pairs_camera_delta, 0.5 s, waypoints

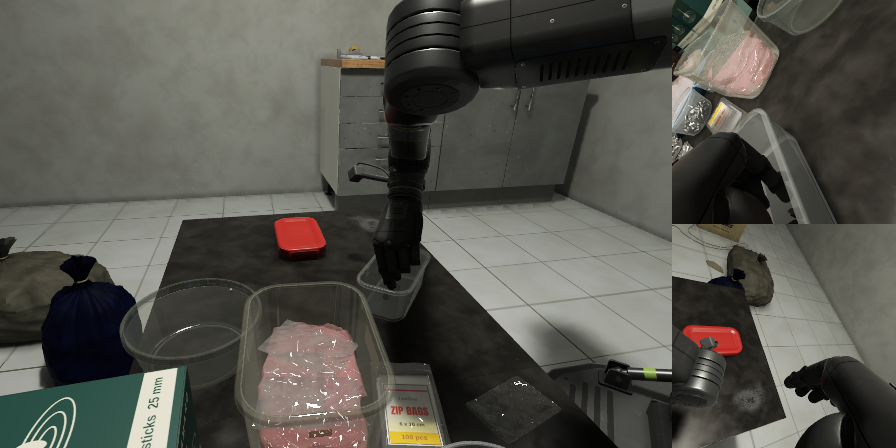R 239 -260 694, -2 92 39, -84 -22 49, 96, tips 15 -12 123, 21 106 124, 4 106 125, -13 107 122, -28 104 102. L 101 94 685, 14 94 32, 43 -35 83, 8, tips 16 -31 125, 15 -64 126, 7 -44 74, -10 -41 66, -21 -39 59. Camera 875, 2 -92 -39

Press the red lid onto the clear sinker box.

L: position x=+0 y=-43 z=-18 grip=+1 thumb thumb_x=+0 thumb_y=+0 thumb_z=+0 index index_x=+0 index_y=+0 index_z=+0 middle middle_x=+0 middle_y=+0 middle_z=+0 ring ring_x=+0 ring_y=+0 ring_z=-1 little little_x=+0 little_y=+0 little_z=+0
